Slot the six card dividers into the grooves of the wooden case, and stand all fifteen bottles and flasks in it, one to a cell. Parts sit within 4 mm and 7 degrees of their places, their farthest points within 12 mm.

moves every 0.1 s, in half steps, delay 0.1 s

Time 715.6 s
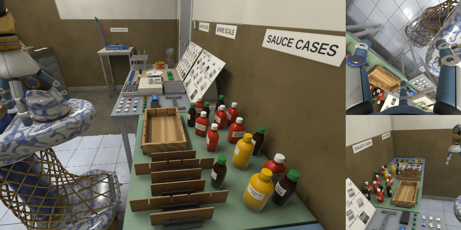C532 R402555349500600500457500590142t500418647i571541647m429541647e335476392

hold
R506496507t500506500i495497500m505497500
R517492514t500512500i490494500m510494500
R528486523t500511500i490494500m510494500
R538482530t500509499i491495499m509495499
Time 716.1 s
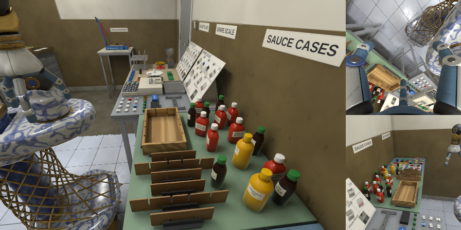C532 R406553352500600500457500590124t500430647i561535647m439535647e337476392

R536482531t500506500i491495500m509495500
R528486525t500505500i490495500m510495500
R517492516t500506500i490494500m510494500
R508496506t500507500i490494500m510494500
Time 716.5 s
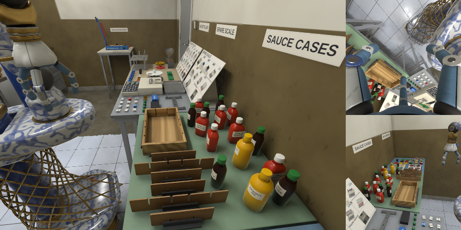C532 R411551357499600500457500590105t500436647i551530647m449530647e340475393

Rt500508500i490494500m510494500
Rt500508500i490494500m510494500
Rt500508500i490494500m510494500
Rt500508500i490494500m510494500
